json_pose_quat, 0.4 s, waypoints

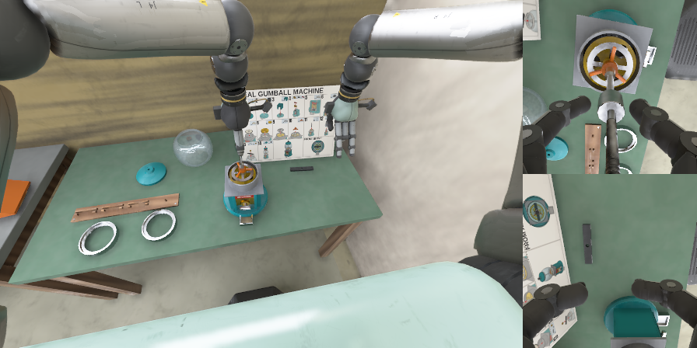R 593 -348 265, 1 0 -100, -100 2 -1, 35, tips 0 -28 129, 23 99 132, 0 26 131, -23 103 129. L 555 -21 312, -1 0 -100, -100 -1 1, 35, tips 0 27 145, 23 -103 129, 0 -25 147, -23 -102 129. Base. Camera 126 -14 726, 59 -10 -80, -17 -99 0
{"right": {"position": [0.593, -0.348, 0.265], "rotation": [0.003, -0.700, 0.714, -0.001], "gripper": 0.035, "thumb": [0.000, -0.028, 0.129], "index": [0.023, 0.099, 0.132], "middle": [0.000, 0.026, 0.131], "ring": [-0.023, 0.103, 0.129]}, "left": {"position": [0.555, -0.021, 0.312], "rotation": [0.002, 0.709, -0.705, -0.005], "gripper": 0.035, "thumb": [0.000, 0.027, 0.145], "index": [0.023, -0.103, 0.129], "middle": [0.000, -0.025, 0.147], "ring": [-0.023, -0.102, 0.129]}, "base": [0.000, 0.000, 0.000]}

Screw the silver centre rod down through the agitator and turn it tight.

{"right": {"position": [0.593, -0.349, 0.265], "gripper": 0.036, "index": [0.023, 0.103, 0.128]}, "left": {"position": [0.555, -0.022, 0.312], "rotation": [0.002, 0.699, -0.715, -0.007], "gripper": 0.021, "thumb": [0.000, 0.019, 0.145], "index": [0.023, -0.102, 0.129], "middle": [0.000, -0.018, 0.147], "ring": [-0.023, -0.103, 0.129]}}
